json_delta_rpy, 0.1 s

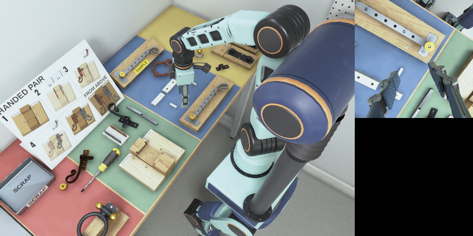R 378 -33 129, -1 0 -100, -79 62 1, 60. Base. Camera -82 506 1045, 37 -41 -83, -74 -67 -1

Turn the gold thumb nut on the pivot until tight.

{"arm": {"position": {"x": 9.4, "y": -1.3, "z": 2.2}}}
